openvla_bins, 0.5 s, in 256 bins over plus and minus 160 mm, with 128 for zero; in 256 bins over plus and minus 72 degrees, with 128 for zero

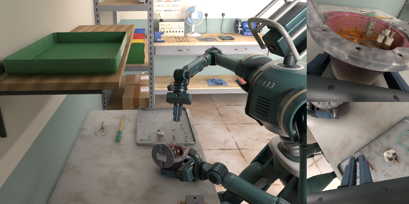R 109 79 1297, -11 99 -11, -93 -7 36, 7. L 74 259 1127, -73 3 68, 64 -32 70, 97. Base. Camera 703, -1 -92 -39

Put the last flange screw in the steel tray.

128 123 223 108 105 130 0 128 128 128 128 128 128 203 128 128 128
